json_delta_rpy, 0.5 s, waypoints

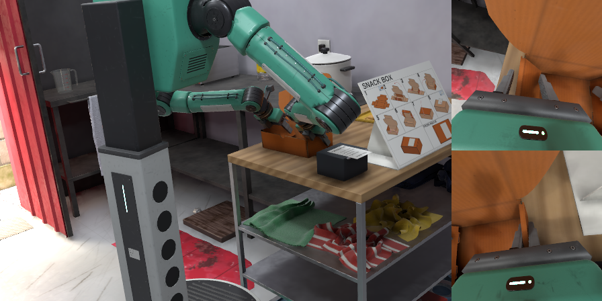R 493 -319 32, 65 -12 -75, -18 -98 1, 9. L 532 -124 50, 68 -15 -72, -19 -98 2, 55. Base. Camera -1125 -1146 629, 74 59 -32, 59 -80 -10

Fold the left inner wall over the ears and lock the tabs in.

{"right": {"position": {"x": 0.8, "y": -0.1, "z": -1.2}, "rotation": {"roll": -0.3, "pitch": -0.5, "yaw": 0.0}, "grip": 0.04}, "left": {"position": {"x": 1.5, "y": 10.3, "z": -8.5}, "rotation": {"roll": 0.5, "pitch": 0.1, "yaw": 0.0}}}
